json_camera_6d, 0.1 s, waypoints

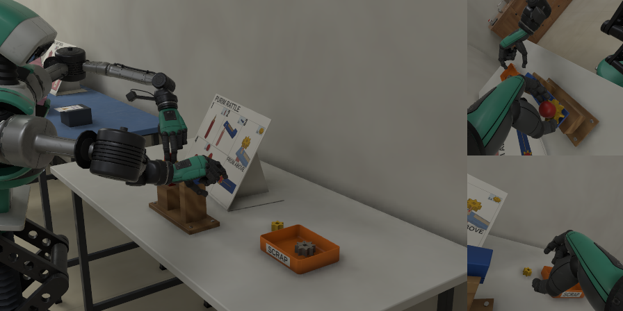R -52 74 1633, 59 57 58, 75 -65 -12, 35, tips 15 12 124, 15 81 125, 6 44 74, -10 40 66, -21 39 59. L -191 2 1822, 2 95 33, -27 -31 91, 42, tips 15 -18 124, 23 -75 126, 6 -75 126, -9 -40 64, -21 -39 59. Base. Camera 1484, -2 -95 -31
{"right": {"position": [-0.052, 0.074, 1.633], "rotation": [-0.311, -0.500, 0.809, 0.749, -0.652, -0.115], "gripper": 0.035, "thumb": [0.015, 0.012, 0.124], "index": [0.015, 0.081, 0.125], "middle": [0.006, 0.044, 0.074], "ring": [-0.010, 0.040, 0.066], "little": [-0.021, 0.039, 0.059]}, "left": {"position": [-0.191, 0.002, 1.822], "rotation": [-0.961, 0.106, -0.254, -0.275, -0.309, 0.911], "gripper": 0.042, "thumb": [0.015, -0.018, 0.124], "index": [0.023, -0.075, 0.126], "middle": [0.006, -0.075, 0.126], "ring": [-0.009, -0.040, 0.064], "little": [-0.021, -0.039, 0.059]}, "base": [0.000, 0.000, 0.000]}

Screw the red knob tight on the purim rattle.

{"right": {"position": [-0.051, 0.075, 1.633], "rotation": [-0.303, -0.506, 0.808, 0.755, -0.644, -0.120], "gripper": 0.036, "thumb": [0.015, 0.012, 0.124], "index": [0.015, 0.081, 0.125], "middle": [0.006, 0.044, 0.074], "ring": [-0.010, 0.040, 0.066], "little": [-0.021, 0.039, 0.059]}, "left": {"position": [-0.191, 0.002, 1.821], "rotation": [-0.749, 0.225, -0.622, -0.662, -0.218, 0.718], "gripper": 0.042, "thumb": [0.015, -0.018, 0.124], "index": [0.023, -0.075, 0.126], "middle": [0.006, -0.075, 0.126], "ring": [-0.010, -0.039, 0.065], "little": [-0.021, -0.040, 0.058]}, "base": [0.000, 0.000, -0.001]}
